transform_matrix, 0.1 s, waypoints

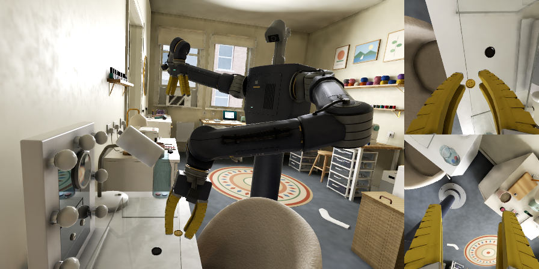R 429 -284 453, 0 0 -100, 15 -99 0, 110. L 695 282 98, 24 -3 -97, 87 -43 23, 31. Camera 952 737 446, -56 -82 -16, -83 55 7
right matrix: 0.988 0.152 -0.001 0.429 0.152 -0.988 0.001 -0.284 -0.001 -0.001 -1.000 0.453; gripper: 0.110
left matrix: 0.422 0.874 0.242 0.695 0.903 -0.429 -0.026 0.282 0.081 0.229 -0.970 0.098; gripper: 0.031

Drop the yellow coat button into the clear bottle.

right matrix: 0.988 0.153 -0.001 0.429 0.153 -0.988 0.001 -0.284 -0.001 -0.001 -1.000 0.453
left matrix: 0.422 0.874 0.241 0.696 0.903 -0.429 -0.026 0.282 0.081 0.229 -0.970 0.086; gripper: 0.030
